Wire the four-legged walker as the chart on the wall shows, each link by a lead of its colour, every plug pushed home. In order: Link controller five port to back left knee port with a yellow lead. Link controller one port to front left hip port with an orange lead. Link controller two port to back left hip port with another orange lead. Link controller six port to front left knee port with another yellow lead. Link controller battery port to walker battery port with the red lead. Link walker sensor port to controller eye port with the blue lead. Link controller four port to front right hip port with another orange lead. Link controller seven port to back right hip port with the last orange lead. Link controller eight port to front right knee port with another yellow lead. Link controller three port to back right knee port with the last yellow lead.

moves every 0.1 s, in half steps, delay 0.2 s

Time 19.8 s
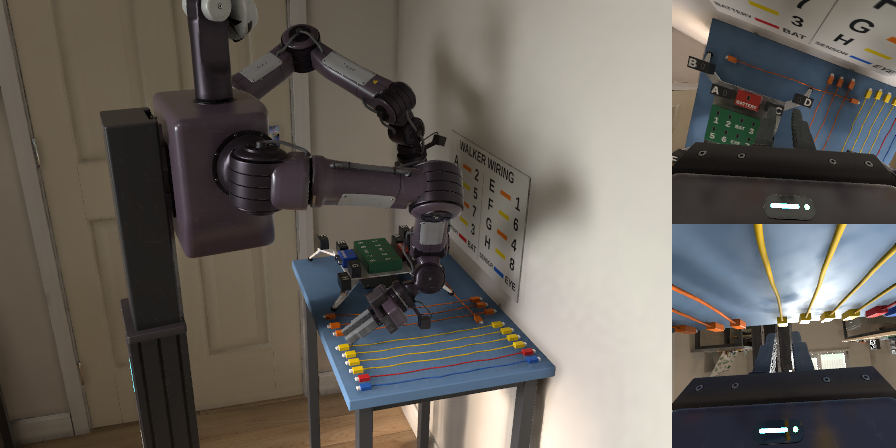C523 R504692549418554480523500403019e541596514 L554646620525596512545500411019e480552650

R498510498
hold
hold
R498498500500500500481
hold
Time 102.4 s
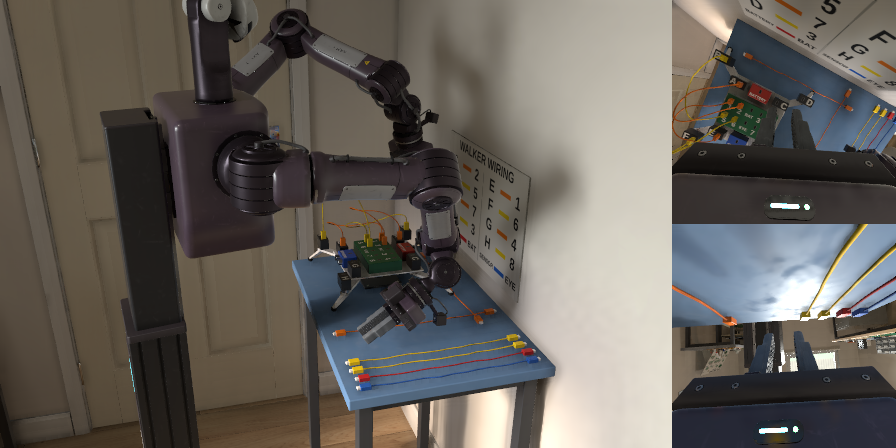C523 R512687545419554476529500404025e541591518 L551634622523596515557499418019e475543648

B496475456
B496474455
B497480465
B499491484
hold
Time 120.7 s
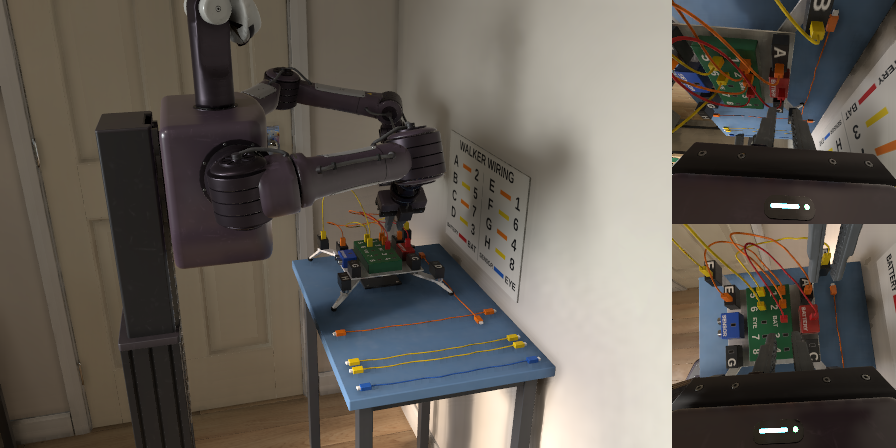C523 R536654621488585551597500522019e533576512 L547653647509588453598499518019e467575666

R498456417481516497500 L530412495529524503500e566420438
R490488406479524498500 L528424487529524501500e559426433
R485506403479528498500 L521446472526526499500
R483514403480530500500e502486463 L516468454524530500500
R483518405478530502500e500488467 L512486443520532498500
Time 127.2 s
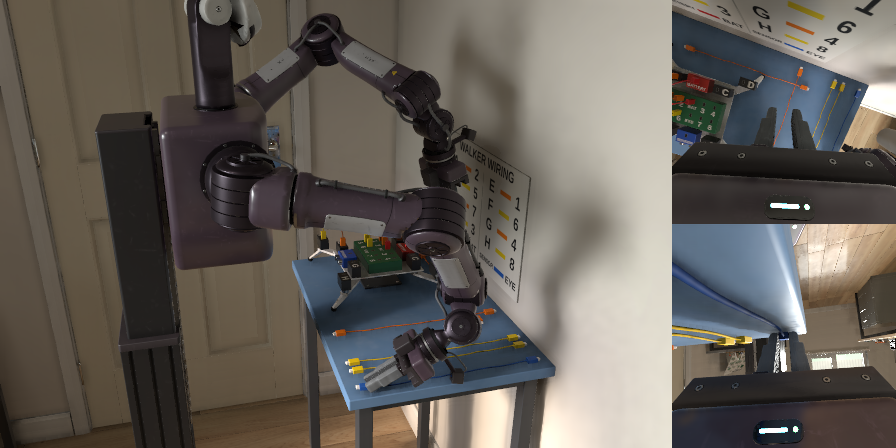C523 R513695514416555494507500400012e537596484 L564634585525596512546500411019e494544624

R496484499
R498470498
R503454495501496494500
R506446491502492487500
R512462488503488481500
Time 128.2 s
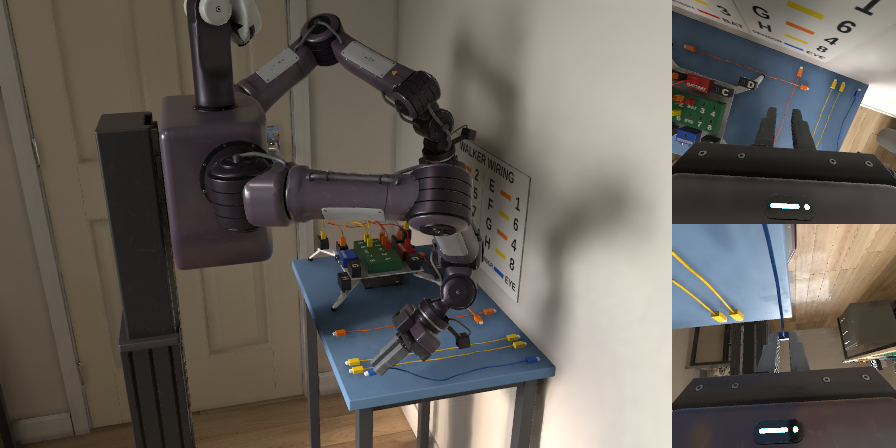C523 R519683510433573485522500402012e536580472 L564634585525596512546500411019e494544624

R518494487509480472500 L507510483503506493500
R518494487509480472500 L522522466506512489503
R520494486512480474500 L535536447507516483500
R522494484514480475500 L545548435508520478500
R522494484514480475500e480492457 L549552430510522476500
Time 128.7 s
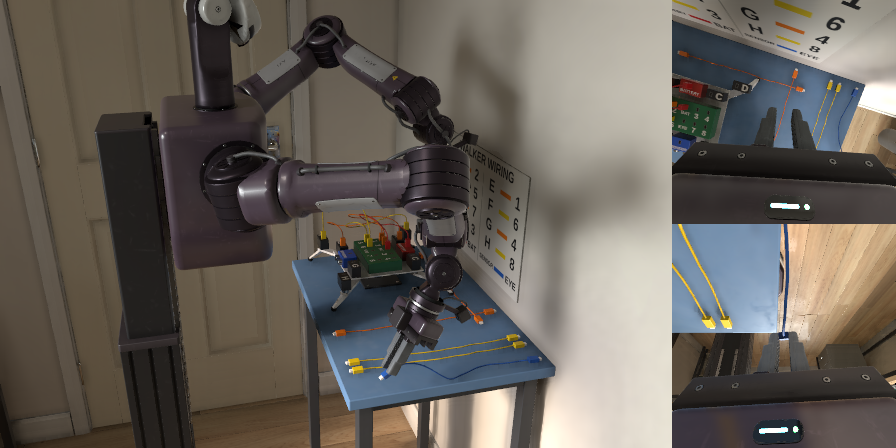C523 R524682507459589482540500408012e532572463 L568637579531594513540500408019e498546618

R520494486514478475500e479504451 L548550429508522474500
R520494486514476477500e476512447 L546548429505522473500
R520496486514476477500e472516444 L547548431505524473500e530552450
R520496486515476479500e468522443 L547552433503524473500e531576468
R520496486515476481500e461524442 L547552435501522473503e531592480
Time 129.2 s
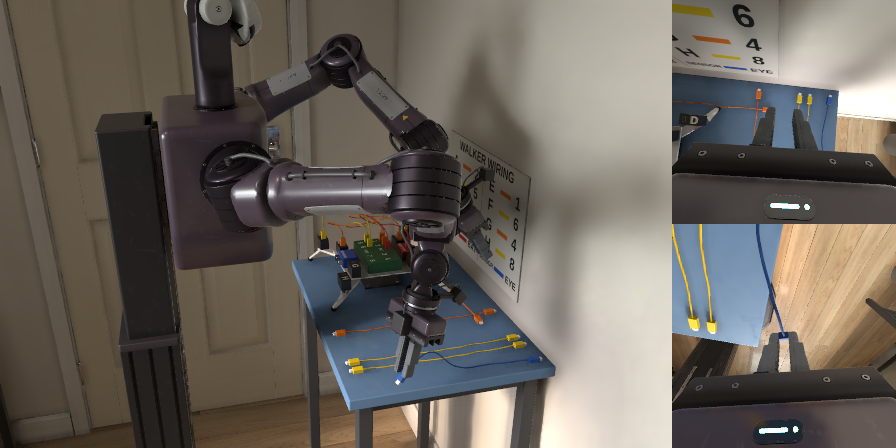C523 R531681502484598489559501419012e525573448 L582652559554583511520500402022e507557603

R520496486515474483500e457528441 L543556442502518475500e526602485
R522496486517474483500e451528442 L538562449502512475500e515604483
R522498484518474485500e446522445 L531566458500508478500e508606486
R522498484518472487500e444524449 L526566463500506478500e501604484
R520498486518472487500e441526454 L523570471500502480500e494598475
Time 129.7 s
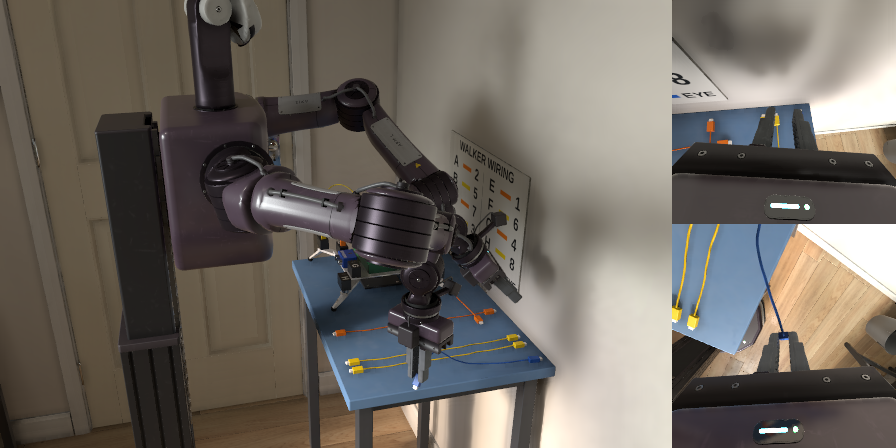C523 R537680498503600503577500436012e511580431 L594668542573569503504500400024e512584598

R520498486518474489500 L520568474501500482500e487588464
R516498487515478491500 L515554481499500484500e485572470
R511498492511484494500 L510538486500500488500e484556480
R506496497506492497500 L504520497e491532485
hold
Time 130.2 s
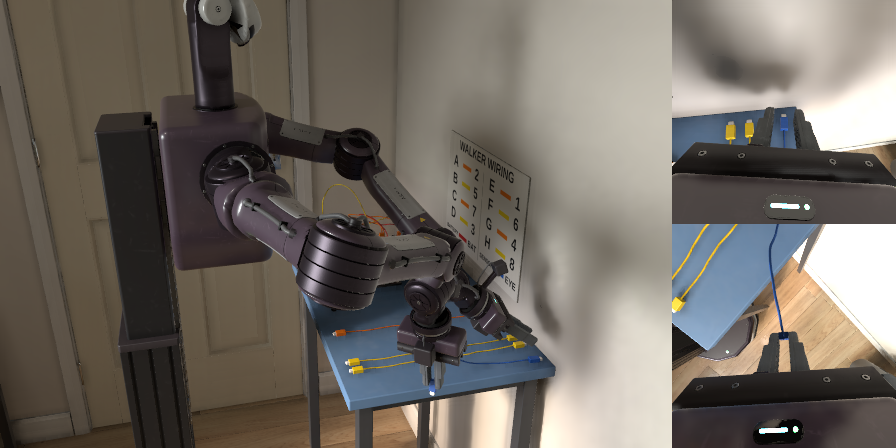C523 R543680493510597520590500456012e497584422 L600685534583556502503500400025e509605591

R498498502 L499498504500502498500
hold
L496498501
L496498501500500500494
L498508500
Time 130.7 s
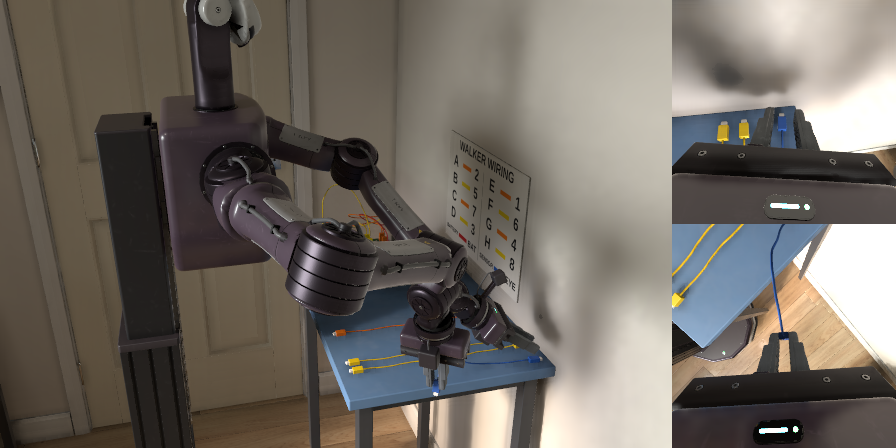C523 R544680493510597522591500458012e497584422 L601687534584554502502500400025e509606591

L498518500498502500500e493522493
L498526502e489530498
L499530504500502500500e487534494
L496522503e489528494
L496510501e491518495
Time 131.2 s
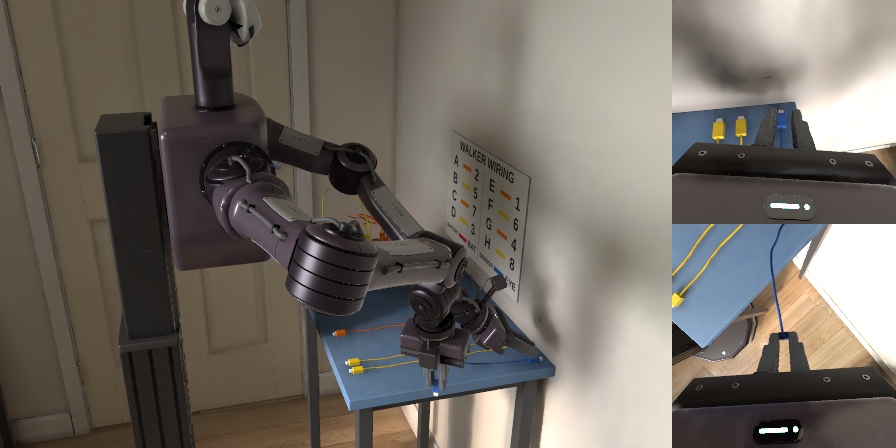C523 R544680493510597522591500458012e497584422 L601692534584555501501499400019e507611590

hold
hold
L496498503
L496498503500502500481
hold
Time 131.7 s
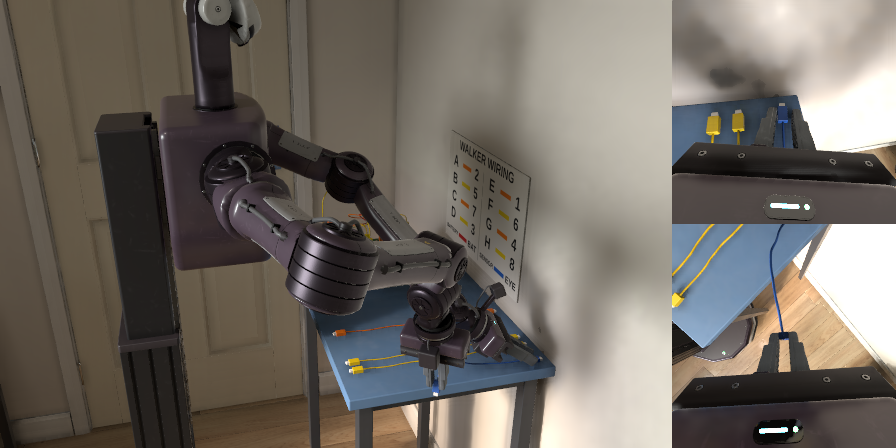C523 R544680493510597522591500458012e497584422 L601695534584555500501500400019e506613590

hold
hold
hold
hold
L496490501
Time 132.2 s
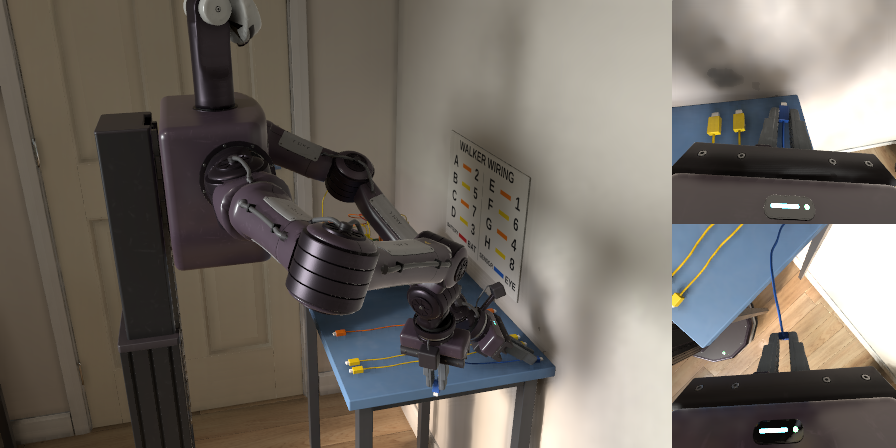C523 R544680493510597522591500458012e497584422 L601695534584555500500500400012e506613591

L490478500e502500514
L482462503500498500500e504494532
L475446510499496504500
L468440526498492511500
L460446548500484520500
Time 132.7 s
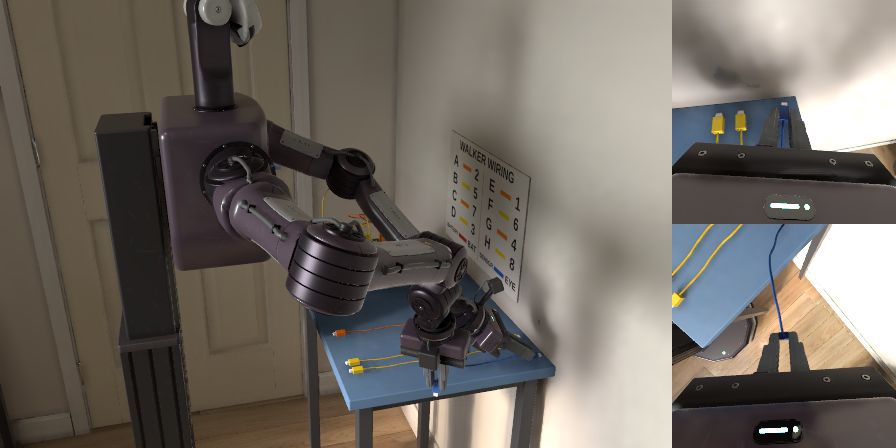C523 R544680493510597522591500458012e497584422 L598689534583555500501500400012e508610598

L454450563499480527500
L453452569497478531500
L454454571495478531500
L452458573495478529500e491512518
R494490509502496498500 L454458571495478529500e500496510
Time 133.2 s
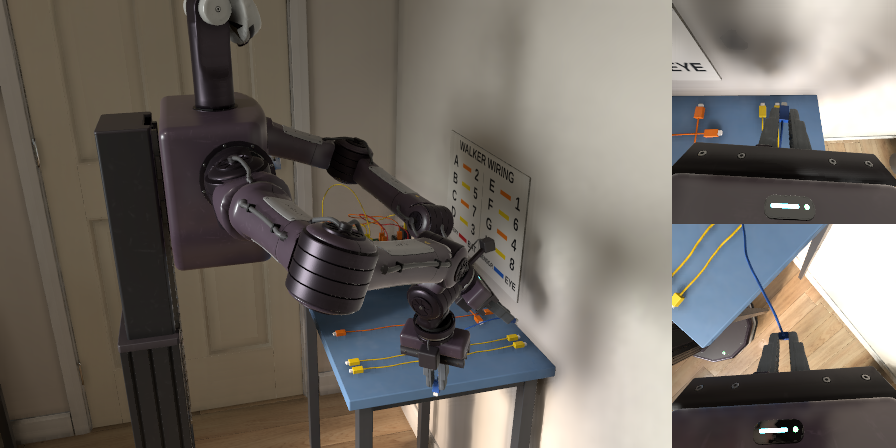C523 R544680493510597522591500458012e497584422 L587674549568572511516499401012e506612613

R488474522506490497500 L455458565493480528500e512460508
R484456537508484497500 L455458565491480528500e523396524
R478438557511476496500 L453458569491478530500e518362535
R471426568514472498500 L450456576489476530500
R472422572514470498500 L448456576487476531500
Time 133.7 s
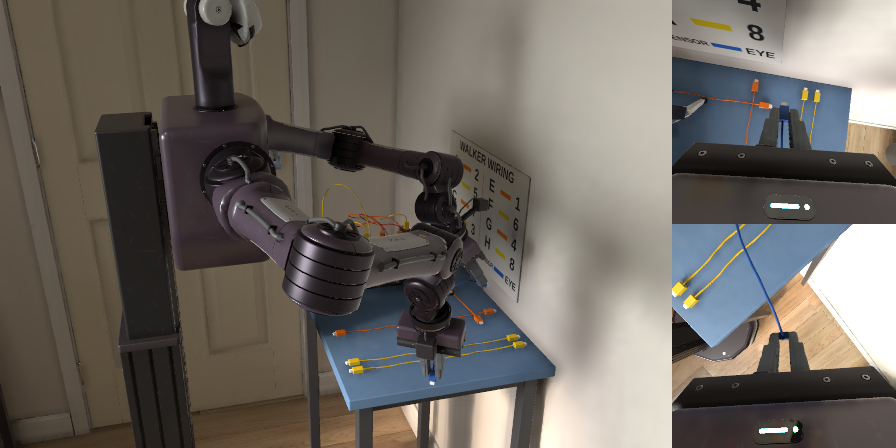C523 R542673499510596527594500467012e496583421 L576663567546588515534499406012e508593621

R473428576514470498500 L450460572487476529500e482408536
R472438582514474498500 L453464565486474525500e478426534
R471452588512480500500 L452468559486472523500e474452537
R470468597508484501500 L451476555485472521500e474464535
R471480603506488499500 L452482553487470519500e471468533
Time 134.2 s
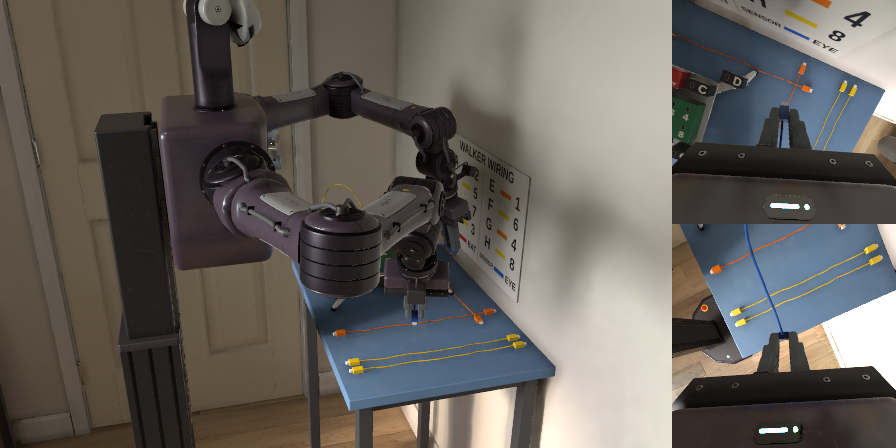C523 R534654521503591541600500493012e504578426 L563652586519597511555499416012e502573634

R472490605506492499500 L454486551487470517500e469470534
R474496604504494501500 L455486546486470515500e465470535
R474496604504494501500 L455488543486468513500e463470533
R474496604504494499500 L454492541488468510500e461476533
R471496603504494499500 L454492541485468509500e456478536
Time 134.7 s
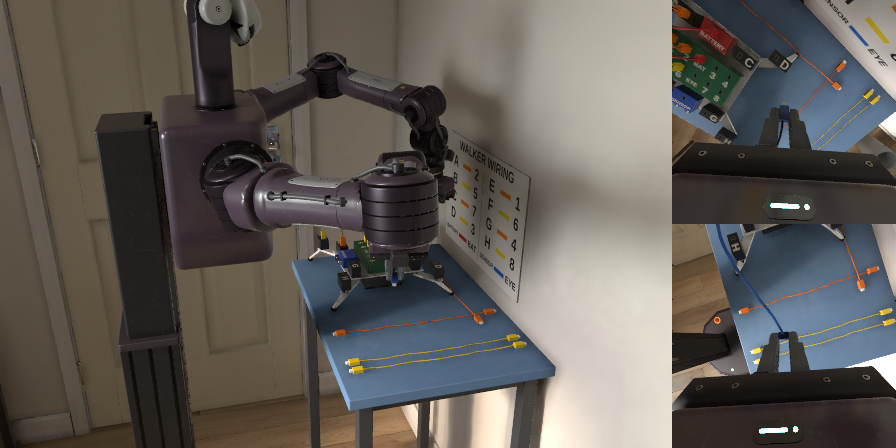C523 R527651549498589545600501502012e524572448 L551648600501600501576500436012e492564645

R471498603504496499500 L454492541485468509500e454488539
R474496604504496499500 L456490540485468509500e452502541
R473496602504494499500 L456492540485470507500e449514544
R473496600504494499500 L454492541483470507500e443518545
R473496600504494499500 L456494538483468505500
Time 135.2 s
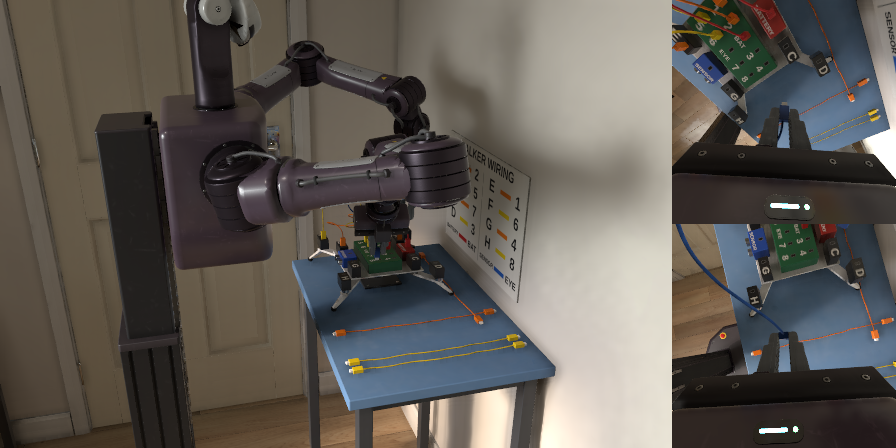C523 R521650578496588548600500508012e535571477 L539646611495599487593500462012e477562657

R473496600504494499500 L458500538484468503500
R475498600504494499500e493506597 L462508535482470503500
R475502598504494501500e486508594 L465520535480472503500
R477514589504494501500e483518586 L471536533480472502500
R481534574504494499500e482528572 L479554530480472500500
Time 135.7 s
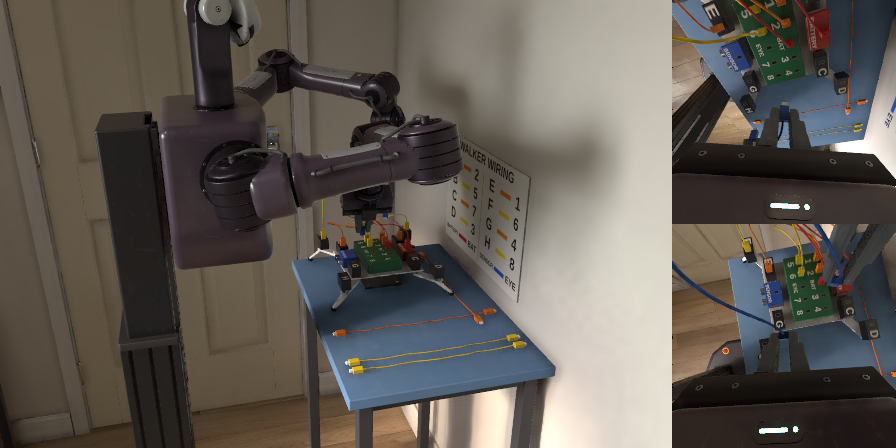C523 R514650608493586550599500514012e535572505 L528646623498595468600500491012e458570669

R486554557506492499500e484536558 L486564527482474499500
R489564541506492501500 L490570524481476497500
R494564525504494501500 L491566520483478497500
R497552517504496499500 L493552516487484496500
R496532511 L495532509491490497500
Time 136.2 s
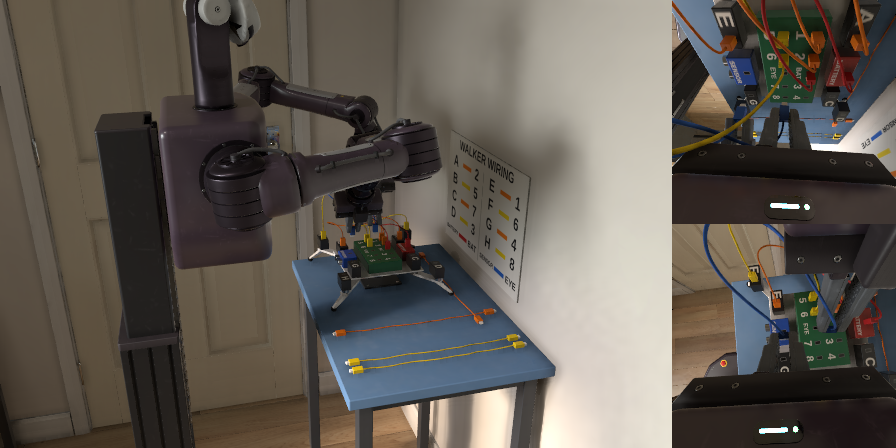C523 R509663626488584552598501521012e531582519 L524664631508587451599501516012e446581673

R496514503 L496514503496494499500
R497502496500498500500
hold
R501498496500500500500
hold
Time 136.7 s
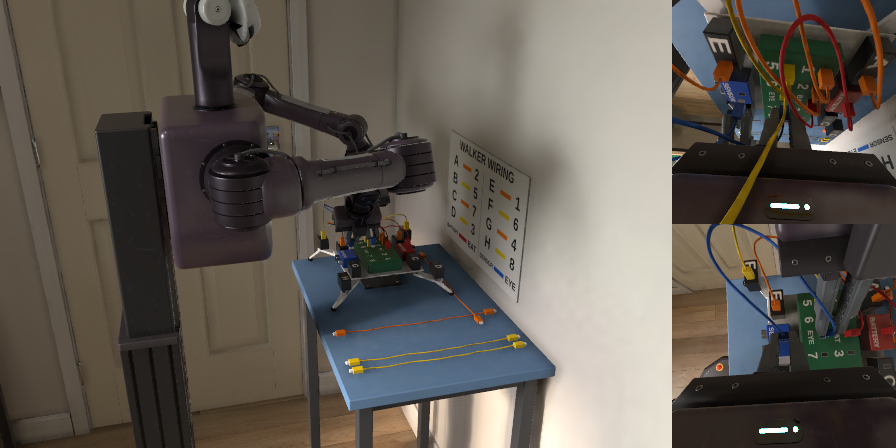C523 R509669628488584553597500523012e530585521 L523670633512584447597500523012e444583673

hold
R501500496 L499498496
L501496494
hold
hold
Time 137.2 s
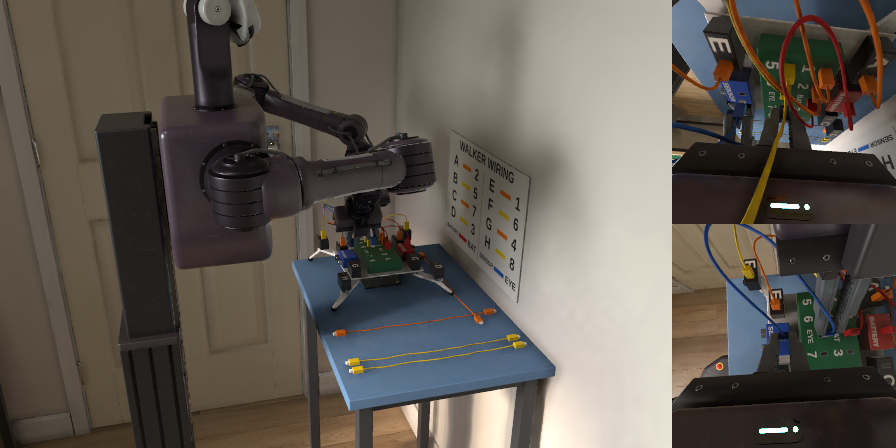C523 R510670628488584553597500523012e530586521 L524670633512584447597500523012e444583673

hold
hold
hold
hold
R497500496 L497502496
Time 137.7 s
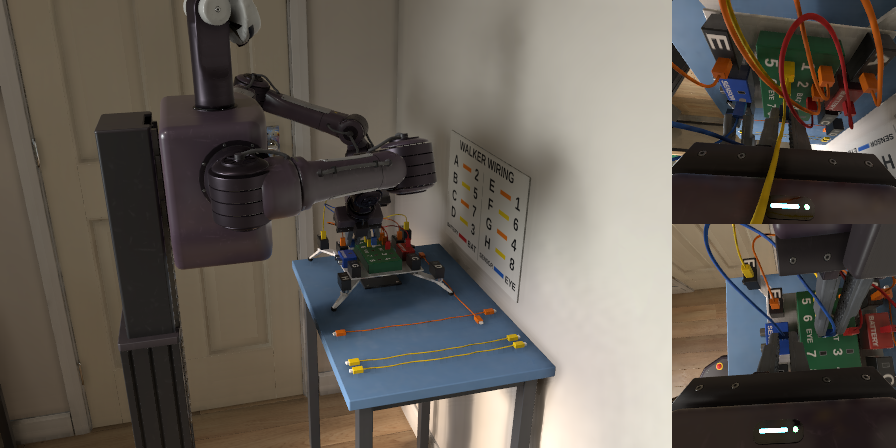C523 R510670628488584553597500523012e530586521 L524670633512584447597500523012e444583673

R495504497 L497504496
R493508497 L495506497500502500500
R494510499 L498508498
R496512499 L498510498
R497514496 L498510498
R497512496 L499510496
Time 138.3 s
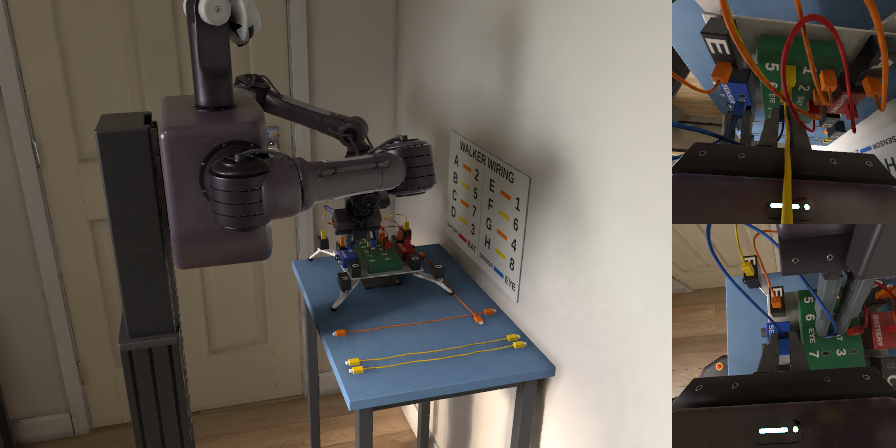C523 R509672628488584553597500523012e530587521 L523672633512584447597501522012e445583673

R497514496 L499512496
R498516498 L497512496
R498516498 L498512498
hold
hold
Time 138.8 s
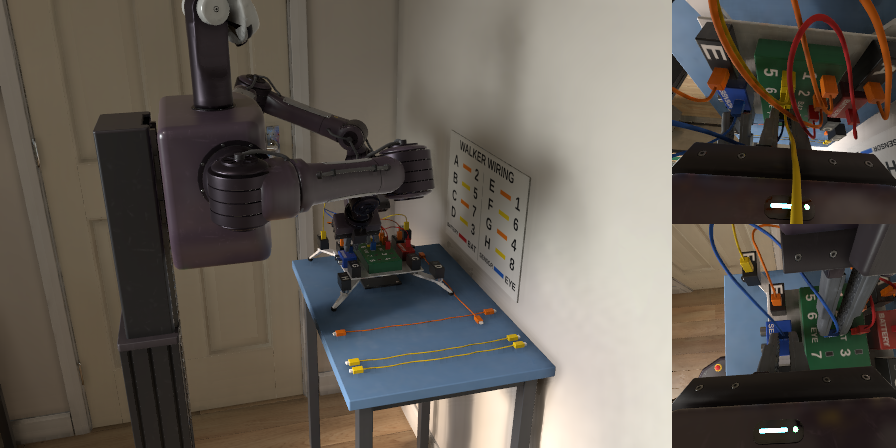C523 R508674628488583554597500523012e530589521 L523674633512584447597500522012e445584673

hold
R500504498 L498500498
R500496498e497492507 L498498498
Re497490507 L498496498
L498496498502500500500
hold
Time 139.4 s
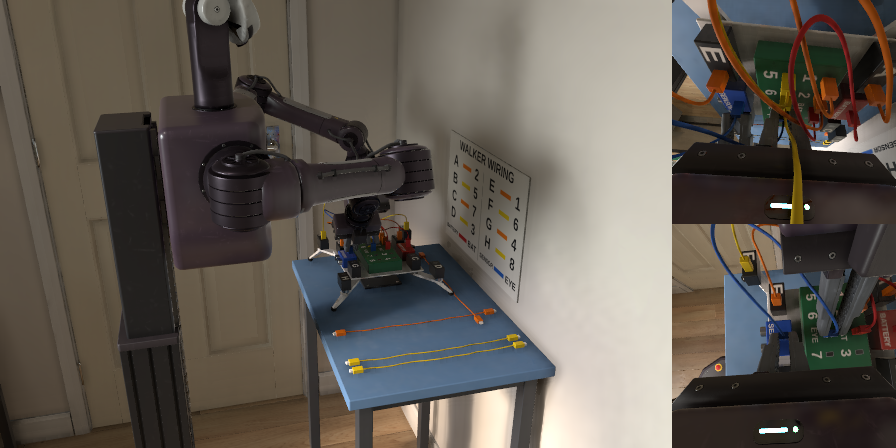C523 R508674628487584553597500523012e530588522 L523674633512583446597500522012e445584673

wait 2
L498498498
L498500498
L498504498
L498506498
L498510498
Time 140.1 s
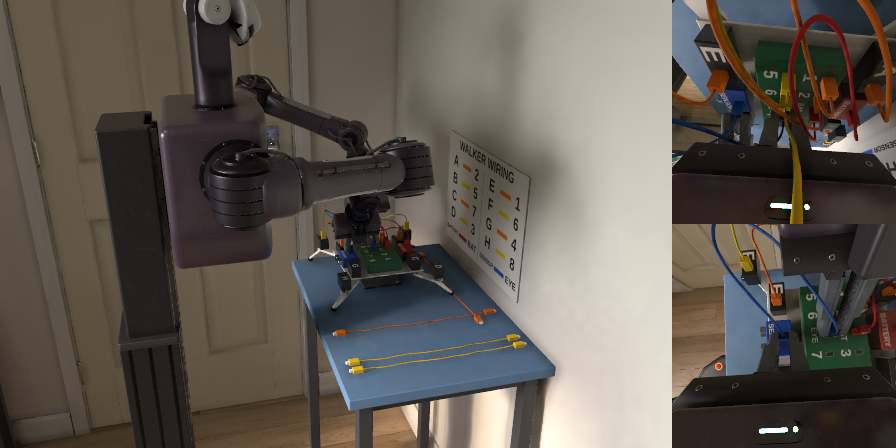C523 R508674628488584553597500523012e530587522 L523674633512584447597500522012e445584673

hold
hold
L498504498
L498498498
L498496498
R497496496
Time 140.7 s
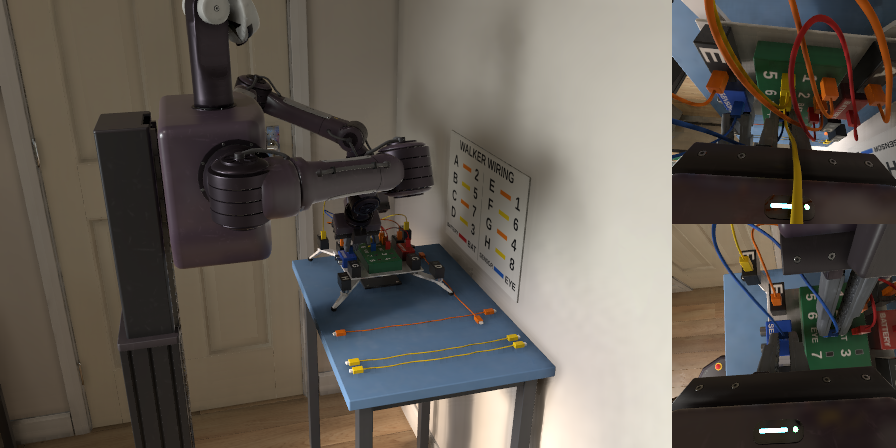C523 R508674628488584553597500523012e530588522 L523674633512583446598500522012e445584673

hold
hold
R499496496500500500514 L498496498500500500514
R499496496500500500507 L498496498500500500507
hold
hold
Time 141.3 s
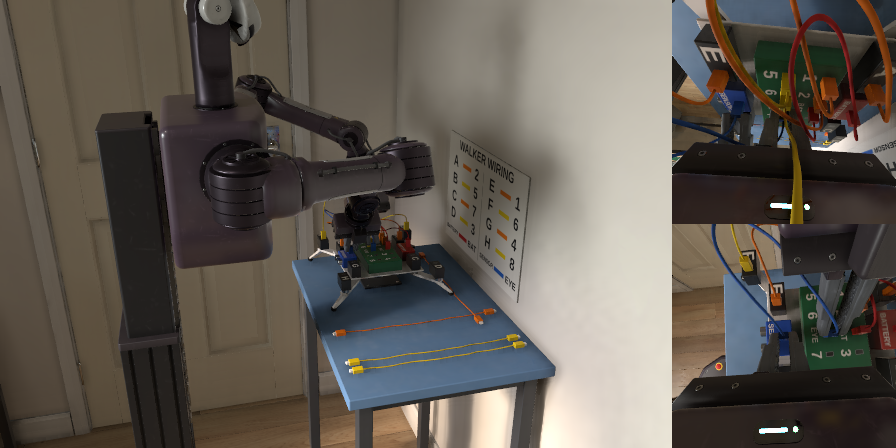C523 R508674628487584553597500523012e530587522 L523674633512584447598500522012e445584673

hold
R497498496
R499492494500500500506 L498492500
R500480486 L495480509
R504462475 L492462522
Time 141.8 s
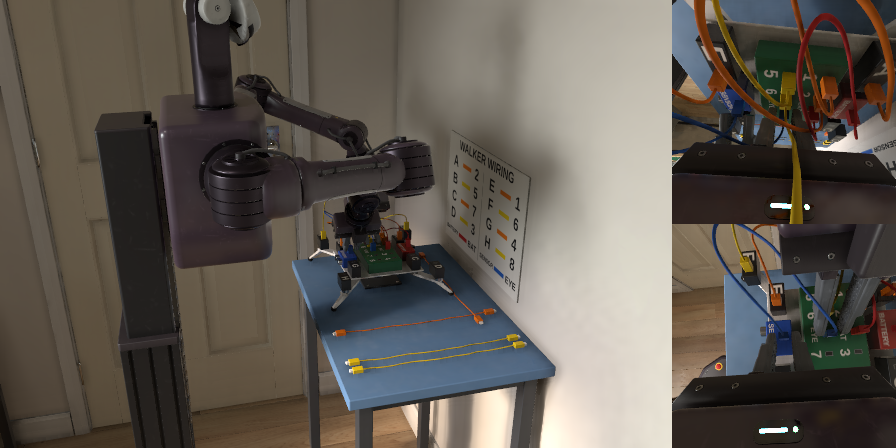C523 R509673628488584553597500523019e530587521 L523673633512584447597500522019e445584673

R508442462 L490440534
R510426452 L490420536506500501500
R509416446496500499500e510440456 L491408528513500504500
R514414443489500498500 L494400513519500505500e502468498
R522416441485500497500 L496396503526502508500
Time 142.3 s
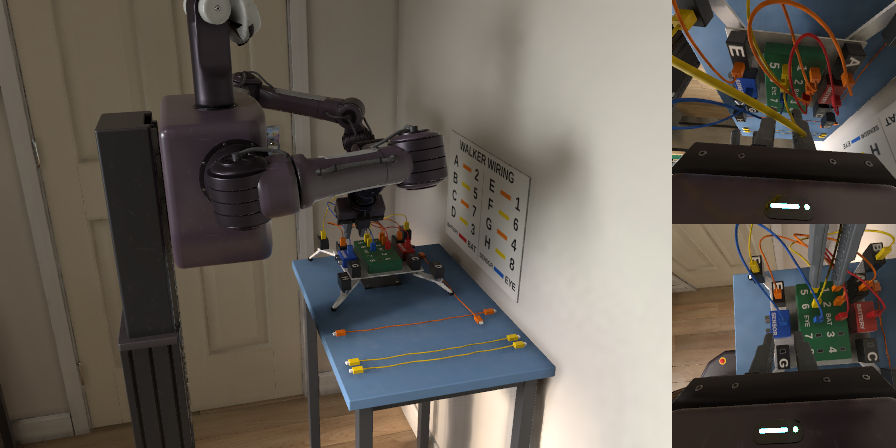C523 R511656617488585552597500522025e534576510 L521655642512586451597500523019e439581673

R538432437483498497500 L503404495530508507500e539448491
R560460435481496495500 L512420490528516507500e554424482
R576480434479496496500 L520442488525522506500e558412473
R582492435477496496500 L525466490523528504500e558424470
R582498437477496494500 L524484488519532503500e555436466
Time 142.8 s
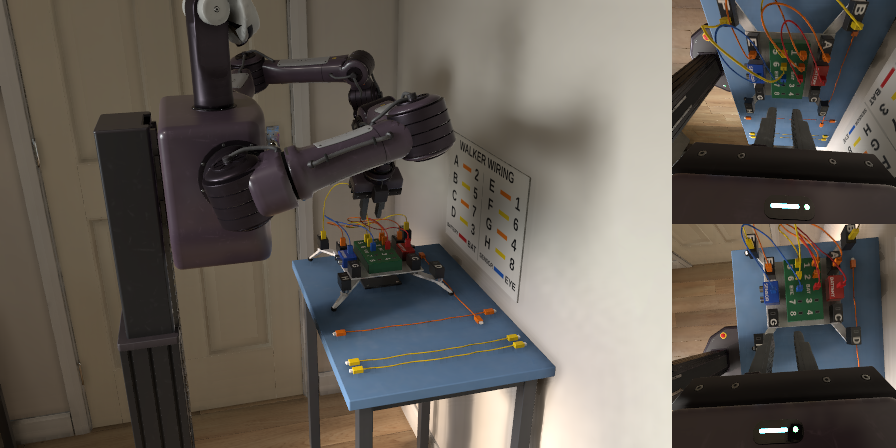C523 R524641600491592537597500524025e533562500 L524632641504596473599500512019e448564669

R581498439478496492500 L527494489514532500500e551450467
R581498439479498494500 L526500487514534498500
R582498437477498494500 L526502487514534498500
R582500437478496492500 L528500485514534498500
R582498437478496492500 L528500485511534496500
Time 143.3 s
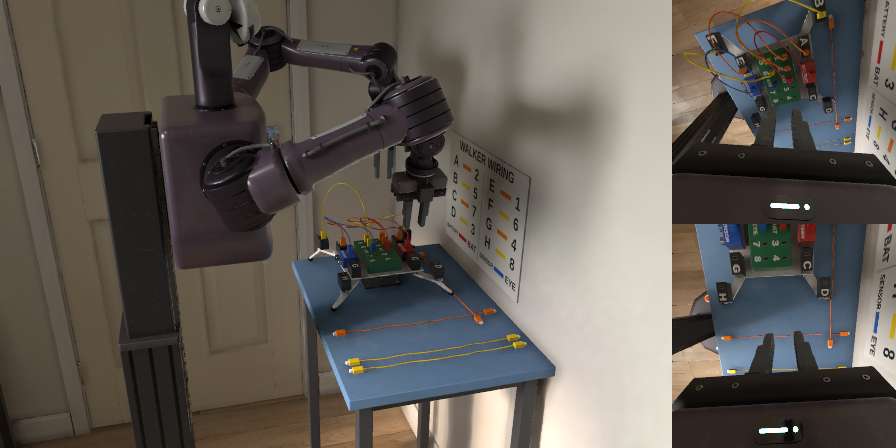C523 R548641583495599516596500528025e531555500 L532631639497599488598500480019e461552661

R582498435479496494500 L526502487511534496500
R580498437479496494500e487492539 L526502487513534494500
R580500437478496492500e486496545 L526502487513534494500
R578502437478496492500 L526502487511534492500
R571518445482496491500 L526502485511532492500
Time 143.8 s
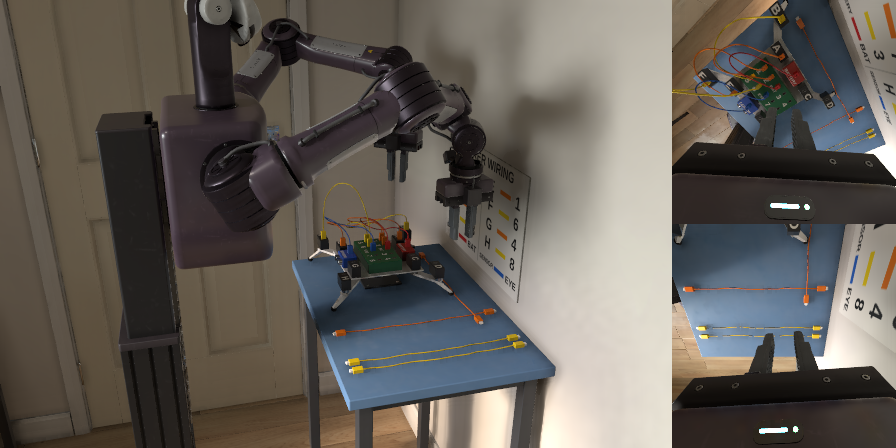C523 R571642565501600496595501532025e528552508 L540632636500600501586501449019e469548655

R557542455486498492500 L528500487511532492500
R537564467489500496500 L528500487508534490500
R515574483 L526500487508534490500
R501578494 L526500487508534490500
R497578496500500498500 L526500485508534488500
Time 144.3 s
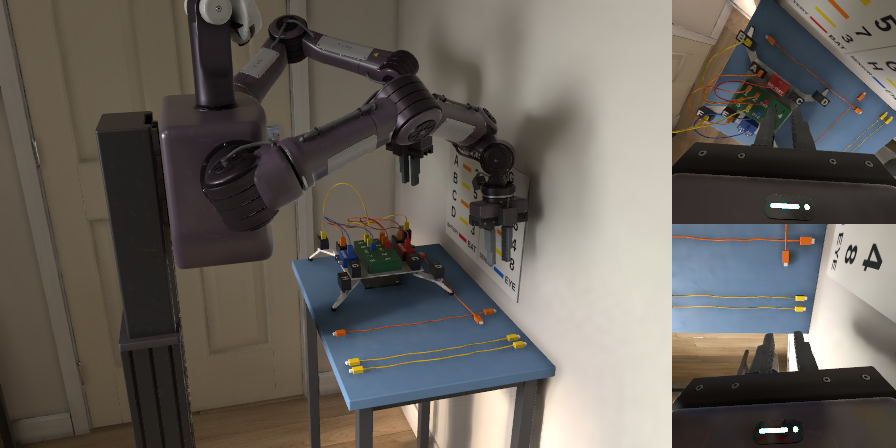C523 R585655555505599484594501533025e529562515 L548633632509599508565500424019e473546651

R497576496e512566510 L526502485508534486500e507512503
R498576498e510574508 L526502487506534487500e508524511
R497578496e504570513 L523502490504530489500
R498578498e497572519 L517500493503522491500
R497566496e495568515 L509498494503514495500e507512503
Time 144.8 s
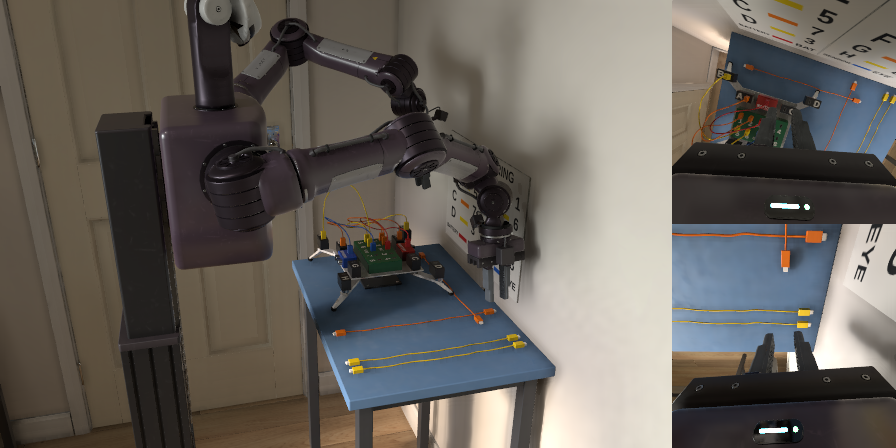C523 R585677555505598483594500533025e532578517 L556634629523597509538500408019e473549653

R495550495e492556512 L503498493502506498500
R497530496e490536514
R495512497e494520511
hold
hold
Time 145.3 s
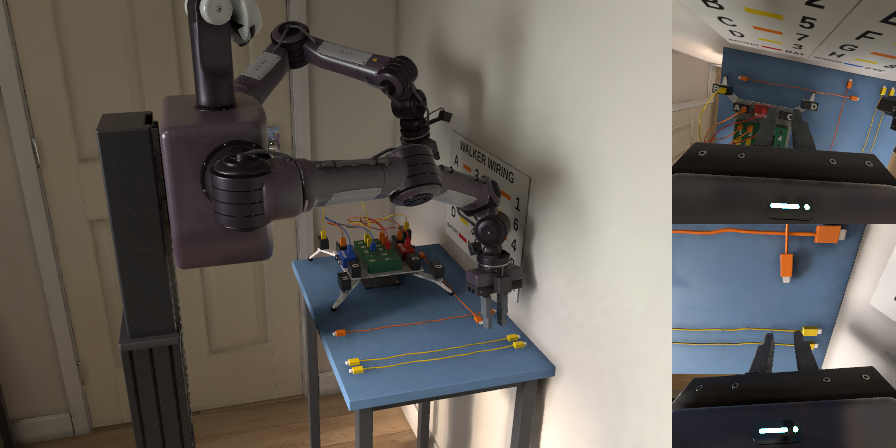C523 R585689556506598483594500533025e531590519 L557634629526596509532500405019e473550653

L498498498
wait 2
R495498495
hold
R495496495
hold
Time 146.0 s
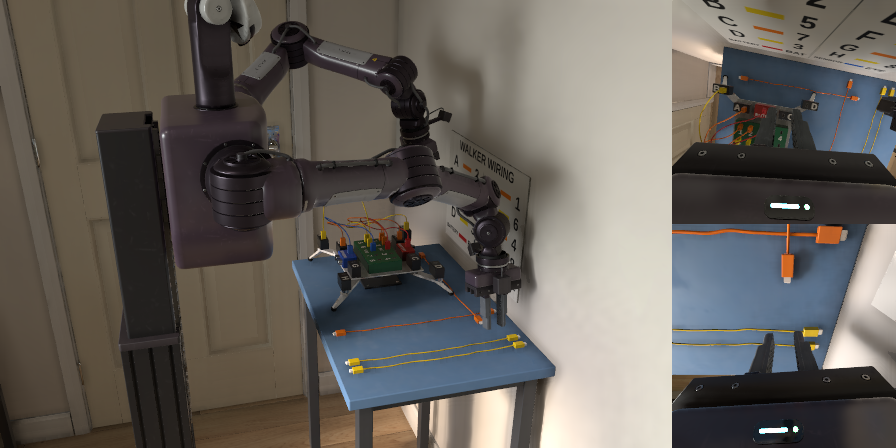C523 R585689555506598484594500533025e531589518 L557634629526596509532500405019e473550654

hold
B500500501
B500499511
B500499528
B500499542
B500499545
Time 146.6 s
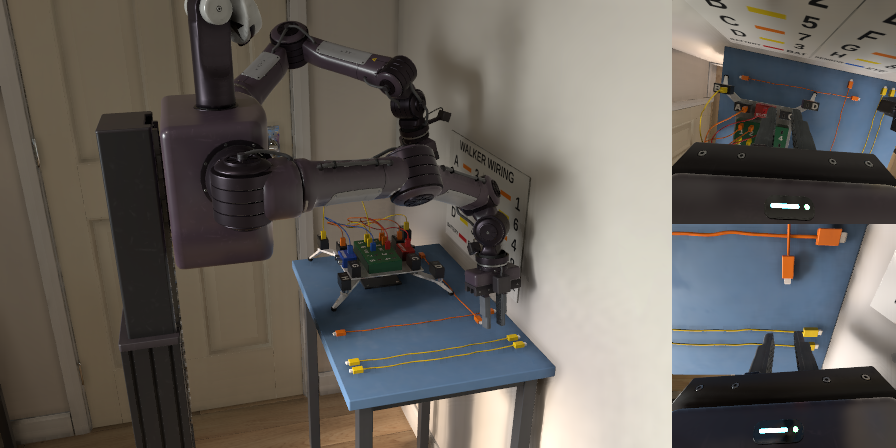C523 R584689558506598484594500535025e532589522 L555634631525596509534500406019e469550655

B499499536
B499500519
hold
hold
hold
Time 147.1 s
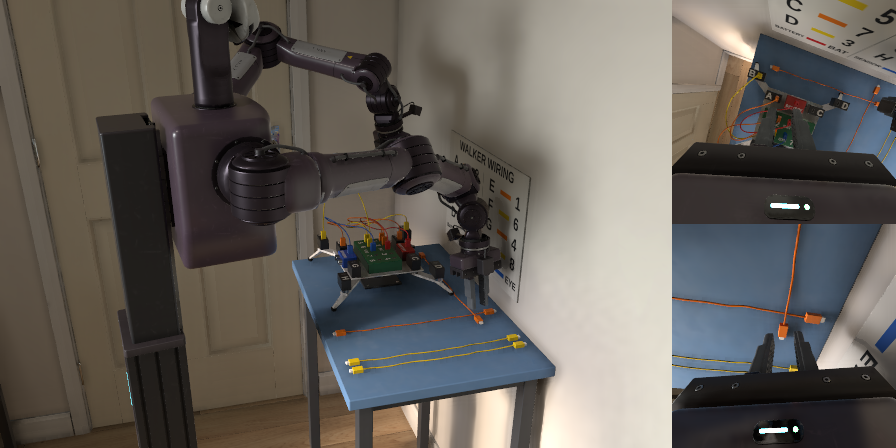C523 R580688577508598484588500547025e533589532 L542634646525596512546500411019e456550658

hold
hold
hold
hold
hold
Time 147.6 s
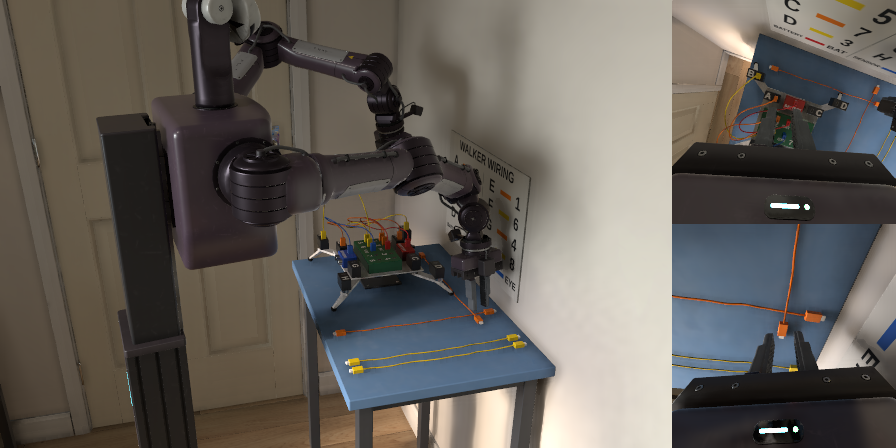C523 R581689576508598485589500546025e533589532 L543634645524596512545500411019e456550658

R497506494500502500494
R497514494500506500500
R497522492500510500500
R498526490502512500500
R499522492502508500500
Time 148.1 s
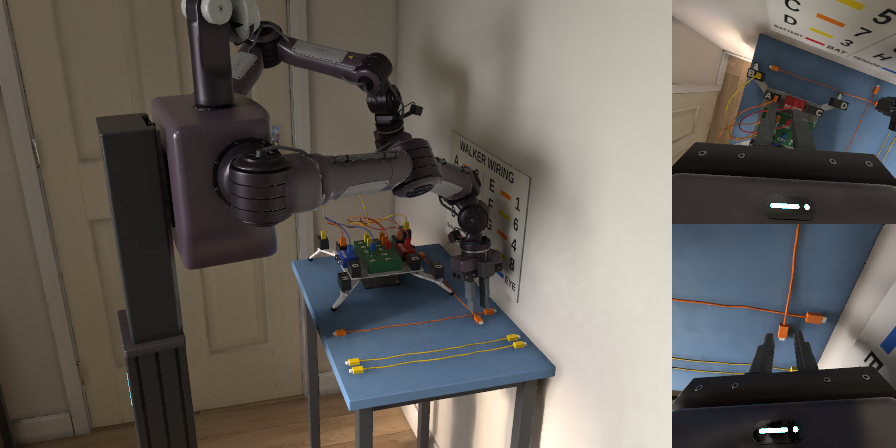C523 R581691576507598484590500544025e532592533 L543634645524596512545500411019e456550658

R497518494
R495512497
R495506495
hold
hold
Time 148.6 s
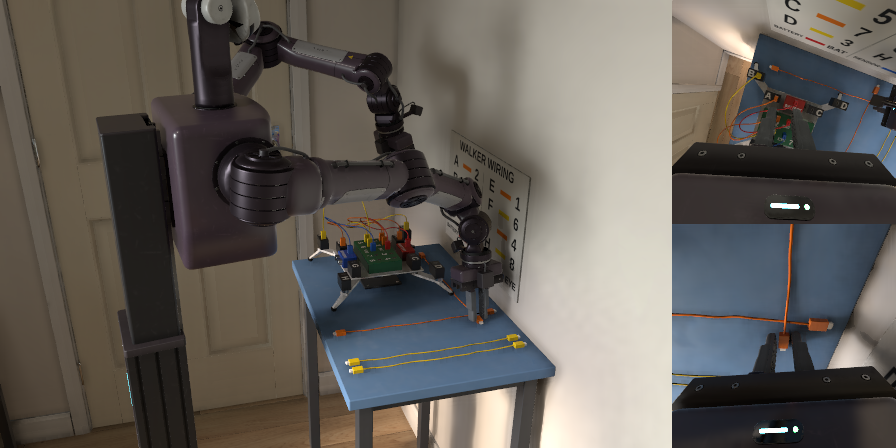C523 R581697576507599484592500539019e531596535 L543634645524596512545500411019e456550658

R497498494500502500481
R497498494
hold
hold
hold
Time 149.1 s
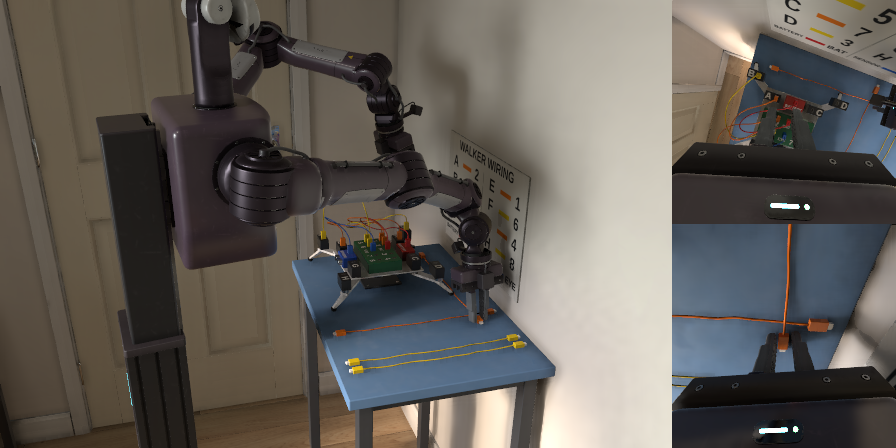C523 R581697576507599484592500539019e530597535 L543634645524596512545500411019e456550658

hold
R497492492
R496482490
R501468482
R507458468500504500500
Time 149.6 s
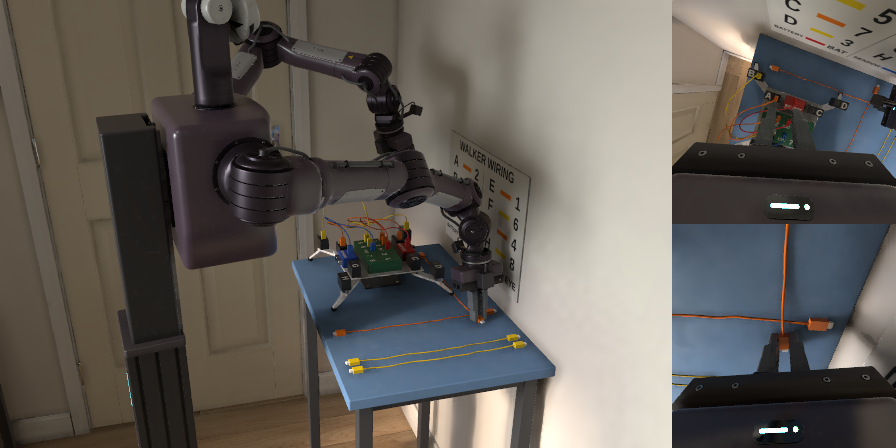C523 R581695575507599484592500539012e532595534 L543634645524596512545500411019e456550658

R514458453500510500500
R522464439500518500500
R526472428500520500500
R527480420500516500500
R526486416500510500500
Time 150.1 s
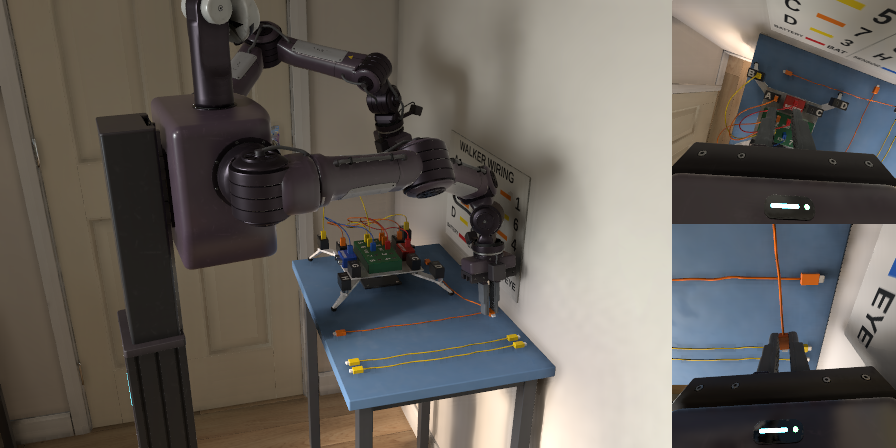C523 R586686562505598483596499528012e539586520 L543634645524596512545500411019e456550658

R523496411500506500500
R520502407e514488439
R520504407
R520504407
R520504407
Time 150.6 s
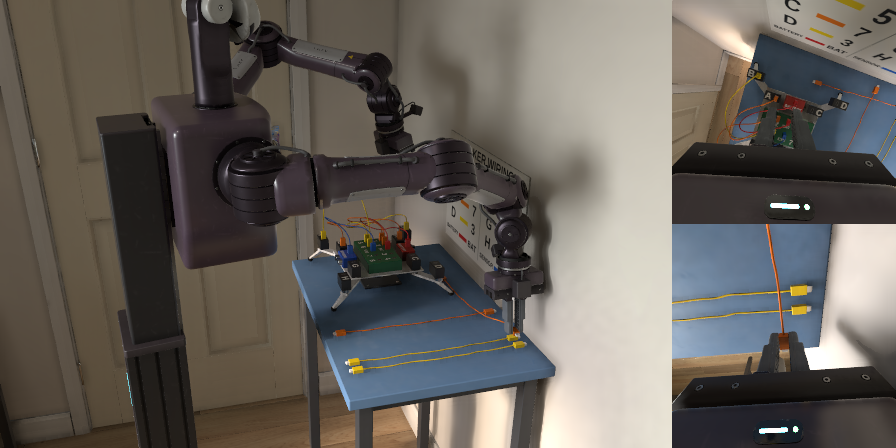C523 R593685538504599483597499523012e544582501 L543634645524596512545500411019e456550658

R519502409
R516504408e498508445
R497502415500506502500e497508438
R462500432502514502500
R433494455504518501500
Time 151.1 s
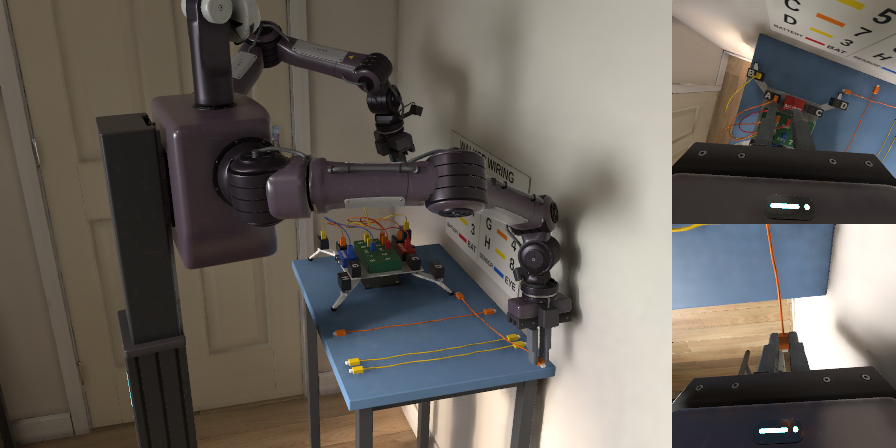C523 R597686513503599484598500521012e544582482 L543634645524596512545500411019e456550658

R415492478506522501500
R407492492506524501500
R404492495506524501500e478496447
R404494499506524501500
R406492506508524501500
